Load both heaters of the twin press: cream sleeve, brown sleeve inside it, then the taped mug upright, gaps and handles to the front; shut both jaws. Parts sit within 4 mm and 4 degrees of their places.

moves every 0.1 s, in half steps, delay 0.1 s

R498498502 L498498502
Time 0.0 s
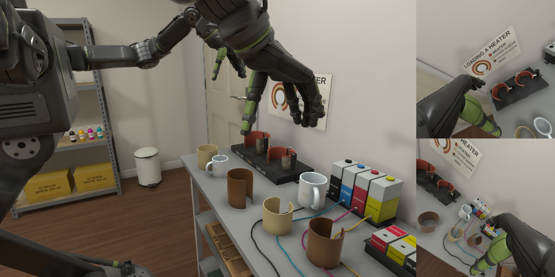C519 R526529346499600500592501539096t515488623i521606624m504606625r487607622l472604602e454471279 L517514458499600500408499460096t515512623i521394624m504394625r487393622l472396602e437493493

hold
Li501500500r500511501l500502501
R496496499 Li502500500m501500500r500542494l502524507
Lm502500500r502564467l506554496
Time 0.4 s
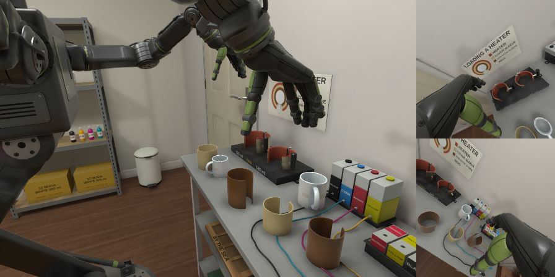C519 R526529346499600500592501539096t515488623i521606624m504606625r487607622l472604602e454471279 L517514459499600500408499460096t515512623i521394624m504394625r487395622l472396603e437493493

Lr503552448l507561468
Li501500500r502524456l504538454
Ll502512463
Lr500500495l500500483
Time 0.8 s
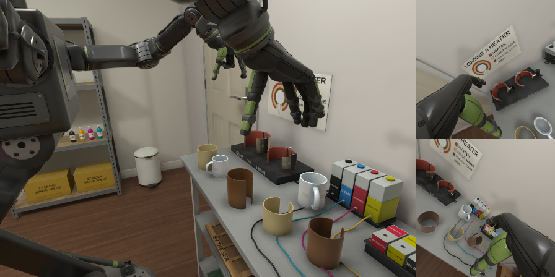C519 R526529346499600500592501539096t515488623i521606624m504606625r487607622l472604602e453471279 L517514458499600500408499460096t515512623i523394624m506394625r490461575l478462577e437493493

Lr500499495l501500494
Lr500499496
Ri501500500r500489501l500498501
Ri502500500m501500500r500458494l502476507
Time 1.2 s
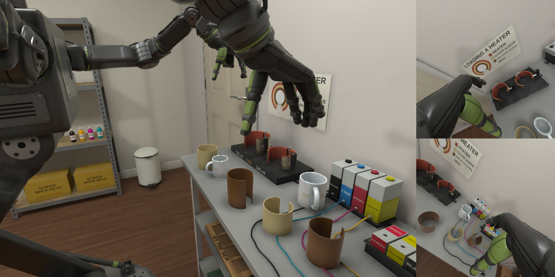C519 R526529346499600500592501539096t515488623i521606624m504606625r487606622l472604602e453471279 L517514458499600500408499460096t515512623i524395624m506394625r490460567l479461560e437493493

Rm502500500r502436467l506446496
Rm502500500r503449447l507439468
Ri501500500r502476456l504462454
Rl502488463
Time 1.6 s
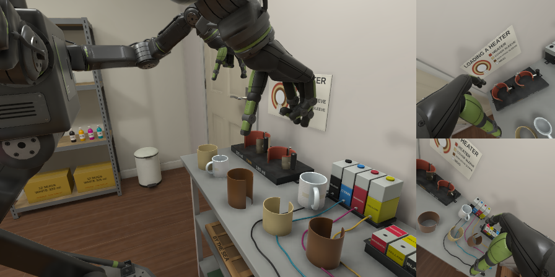C519 R526529346499600500592501539096t515488623i523606624m506606625r489543591l477551598e453471279 L517514458499600500408499460096t515512623i524395624m506394625r490460567l479461559e437493493

Rl500500483
Rr500501495l501500494
Rr500500498 L490498499
Rr500500498 L479498493
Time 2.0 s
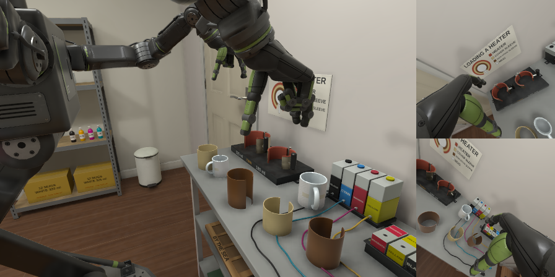C519 R526529346499600500592501539096t515488623i524605624m506606625r490540569l478539560e453471279 L517514458499600500408499460096t515512623i524395624m506394625r490460567l479461559e437493493

Rr500500499 L473498490
L473496492
L480496495
L490498499
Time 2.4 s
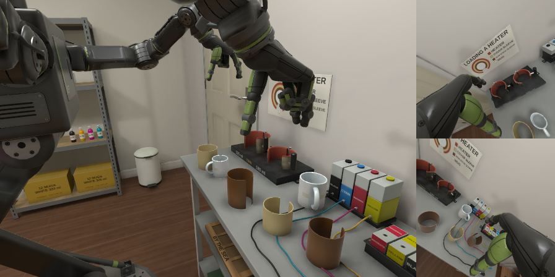C519 R526529346499600500592501539096t515488623i524605624m506606625r490540567l479539559e453471279 L512514456500600500408500460096t515512623i524395624m506394625r490460567l479461559e436494495

R498498502 L496498499
hold
hold
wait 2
L494496501
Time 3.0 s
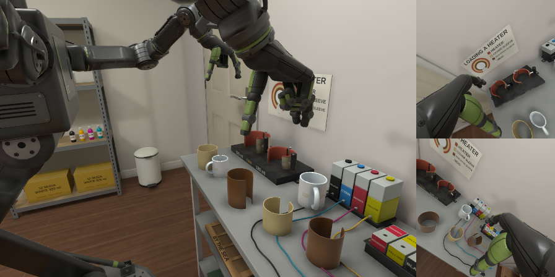C519 R526529346499600500592501539096t515488623i524605624m506606625r490540567l479539559e454471279 L512514456499600500408499460096t515512623i524395624m506394625r490460567l479461559e436494495

hold
L496496501
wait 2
B501500500
B508501498
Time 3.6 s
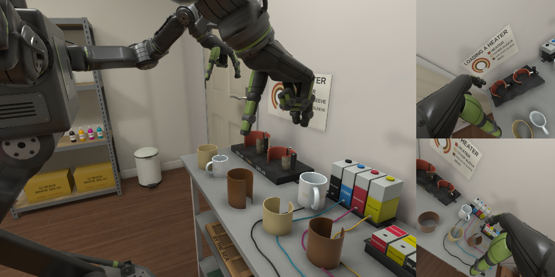C519 R526529346499600500592501539096t515488623i524605624m506606625r490540567l479539559e454471279 L511514456499600500408499460096t515512623i524395624m506394625r490460567l479461559e436494495

B520503494
B533505490
B543506487
B548507486
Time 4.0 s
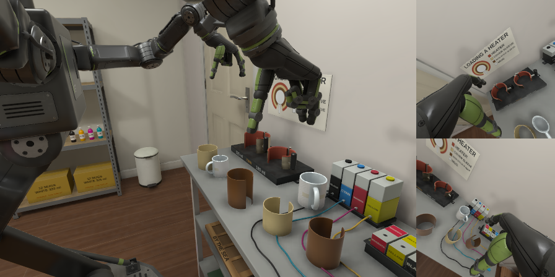C519 R530528347500600500593500537096t515488623i524605624m506606625r490540567l479539559e459471282 L518513457500600500408500462096t515512623i524395624m506394625r490460567l479461559e444494498

B548507486
B543506487
B535504489
B524503492
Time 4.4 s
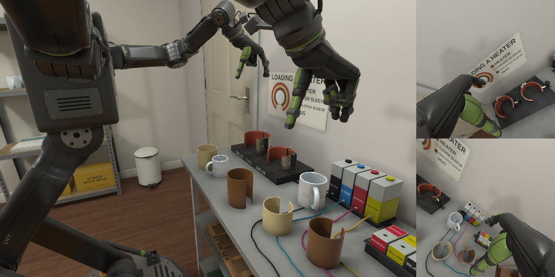C519 R549529353499600500594501533096t515488623i524605624m506606625r490540567l479539559e472471290 L541514464499600500406499466096t515512623i524395624m506394625r490460567l479461559e467494506

B511502496
hold
hold
hold
